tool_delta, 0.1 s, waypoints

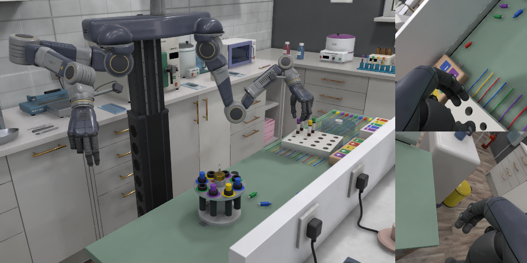R -301 431 895, 0 100 0, 23 0 -97, 45, tips 15 17 124, 24 77 125, 7 77 126, -10 40 66, -21 39 60. L 418 516 1417, 0 100 0, -51 0 86, 30, tips 15 -24 125, 24 -69 125, 6 -69 126, -10 -40 66, -21 -40 59. Base. Camera 677, -1 38 93, 100 2 0

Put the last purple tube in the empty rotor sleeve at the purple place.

R499500500500500500501t500500500m500500500r500500500l500500500 L444550507499500500499t499500500i500501500m500500500r500500500l500500500 B500500500
